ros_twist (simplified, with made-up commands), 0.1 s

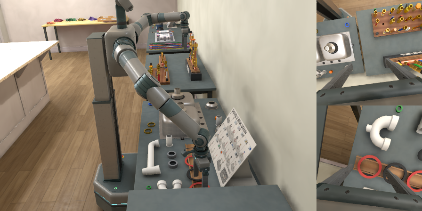R 454 -761 55, 0 0 -100, -15 99 0, 127. L 504 500 428, 0 0 -100, 0 100 0, 128. Base. Camera 275 -1852 984, -1 91 -42, 100 -1 -4

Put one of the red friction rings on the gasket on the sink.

right_twist: {linear: {x: 0.011, y: 0.005, z: -0.046}, angular: {x: 0.00, y: 0.00, z: 0.00}}
right_gripper: {position: 0.127}
left_twist: {linear: {x: 0.000, y: 0.000, z: 0.000}, angular: {x: 0.00, y: 0.00, z: 0.00}}
left_gripper: {position: 0.128}
cmd_vel: {linear: {x: 0.000, y: 0.000}, angular: {z: 0.00}}
